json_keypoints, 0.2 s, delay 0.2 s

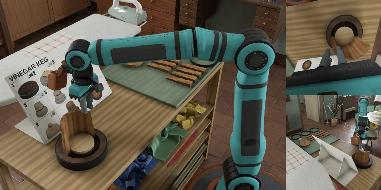R 569 354 174, 0 0 -100, -14 99 0, 21. Camera -172 965 938, 49 -63 -60, -79 -62 0
{"arm": {"points": [569.1, 353.9, 293.7, 571.9, 333.2, 173.8, 566.0, 374.0, 173.7]}}

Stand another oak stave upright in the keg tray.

{"arm": {"points": [579.2, 258.3, 299.9, 576.6, 230.0, 180.1, 569.4, 284.7, 180.0]}}
